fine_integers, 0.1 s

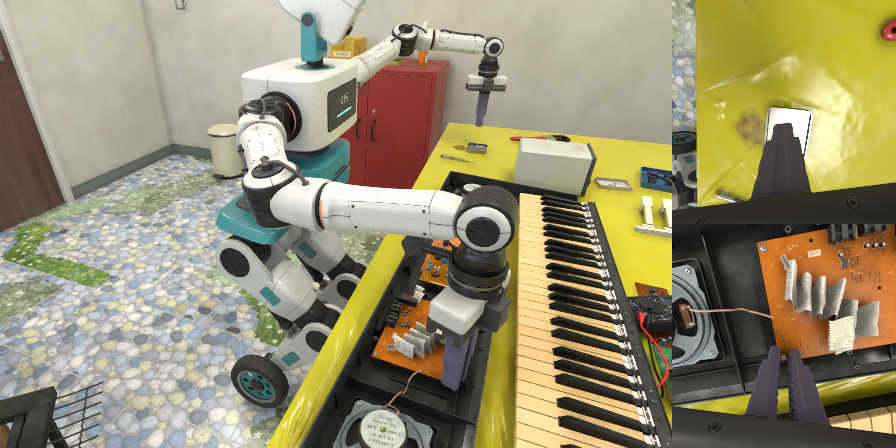R 519 -540 36, 0 0 -100, 37 93 0, 10. L 459 602 93, 0 0 -100, 97 25 0, 0. Base. Camera 506 -974 516, -32 81 -50, 93 36 0
51925,-54045,3558,-5863,-30858,-42,1026,45854,60169,9350,19169,24861,4,0,0,0,0

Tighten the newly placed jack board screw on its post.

51924,-54041,3458,-5898,-30847,-52,24,45865,60163,9362,19168,24863,5,0,2,0,-1
